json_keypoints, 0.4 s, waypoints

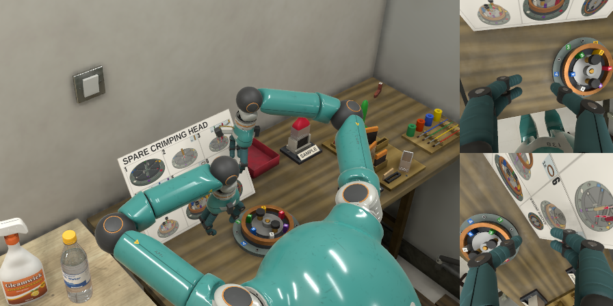R 508 -242 964, 14 0 -99, 80 -59 11, 45, tips 0 -32 145, 12 30 146, -12 31 147. L 382 -41 937, 16 -14 -98, -31 -95 9, 45, tips 0 32 146, 12 -31 146, -12 -31 147. Base. Camera -466 862 2172, 53 -58 -63, -73 -69 2
{"right": {"points": [492.2, -242.0, 1082.5, 482.2, -222.7, 960.1, 534.7, -261.0, 967.2], "thumb": [0.0, -31.9, 145.4], "index": [11.5, 30.3, 146.5], "middle": [-11.5, 30.7, 146.7]}, "left": {"points": [362.2, -24.0, 1053.9, 371.4, -72.0, 939.5, 391.6, -10.0, 933.8], "thumb": [0.0, 31.7, 145.6], "index": [11.5, -30.8, 146.4], "middle": [-11.5, -31.0, 146.8]}, "base": [0.0, 0.0, 0.000]}

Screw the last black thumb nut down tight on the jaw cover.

{"done": true}
